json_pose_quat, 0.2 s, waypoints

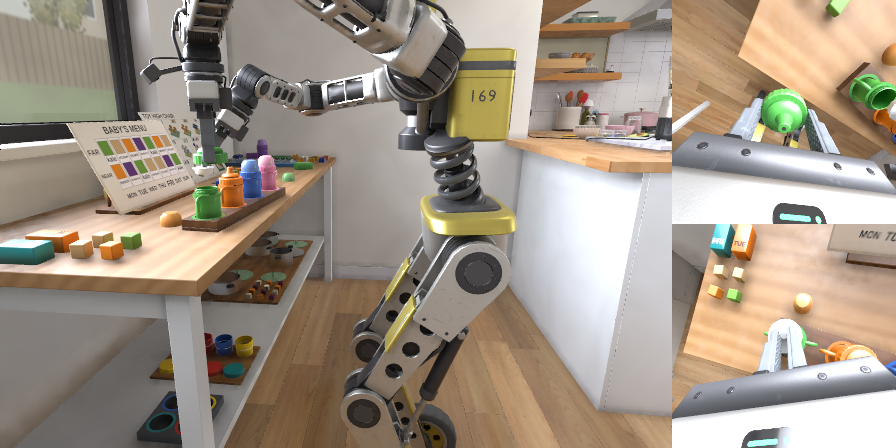R 515 -11 959, 52 24 -82, 42 -91 -1, 10. L 420 179 991, 0 0 -100, 34 -94 0, 59. Base. Camera 104 897 1061, 12 -96 -26, -99 -12 0
{"right": {"position": [0.515, -0.011, 0.959], "rotation": [0.067, -0.932, -0.204, -0.291], "gripper": 0.010}, "left": {"position": [0.420, 0.179, 0.991], "rotation": [0.000, 0.985, 0.174, 0.001], "gripper": 0.059}, "base": [0.000, 0.000, 0.000]}

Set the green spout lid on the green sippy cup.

{"right": {"position": [0.515, -0.012, 0.950], "rotation": [0.067, -0.927, -0.204, -0.309], "gripper": 0.000}, "left": {"gripper": 0.051}}
